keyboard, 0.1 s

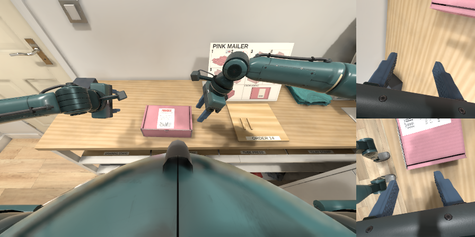R 85 388 326, -34 94 1, 2 -1 100, 59. L -250 376 373, 2 71 70, -4 70 -71, 60. Base. Head 0 53. Camera 1372, 0 80 61, 100 0 0

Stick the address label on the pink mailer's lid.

R> d10 r5 s1
